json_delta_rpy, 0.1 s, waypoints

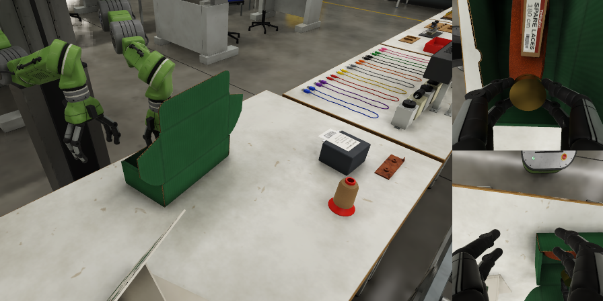R 436 -183 126, 17 0 -99, 0 100 0, 90, tips 18 -53 147, 18 53 147, -18 53 147, -18 -54 147. L 583 -60 104, -1 1 -100, 100 -1 -1, 43, tips 19 30 146, 18 -29 146, -18 -27 146, -18 28 146. Base. Camera 1147 -562 663, -46 66 -60, 81 59 3

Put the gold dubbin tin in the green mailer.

{"right": {"position": {"x": 0.0, "y": 0.4, "z": 0.1}, "rotation": {"roll": 0.0, "pitch": -0.5, "yaw": 0.0}, "grip": 0.72, "thumb": {"thumb_x": 0.0, "thumb_y": -0.3, "thumb_z": -0.8}, "index": {"index_x": 0.0, "index_y": -0.4, "index_z": -0.1}, "middle": {"middle_x": 0.0, "middle_y": 0.3, "middle_z": 0.0}, "ring": {"ring_x": 0.0, "ring_y": 0.2, "ring_z": 0.0}}, "left": {"position": {"x": 5.4, "y": -2.1, "z": -47.6}, "rotation": {"roll": -0.4, "pitch": -0.5, "yaw": -0.8}, "grip": 0.23, "thumb": {"thumb_x": -1.3, "thumb_y": -20.1, "thumb_z": -6.8}, "index": {"index_x": 2.0, "index_y": 30.0, "index_z": -11.0}, "middle": {"middle_x": 2.0, "middle_y": 27.0, "middle_z": -9.5}, "ring": {"ring_x": 2.0, "ring_y": -27.0, "ring_z": -9.0}}, "base": {"forward": -0.4, "left": -0.8, "turn_left": 0.0}}
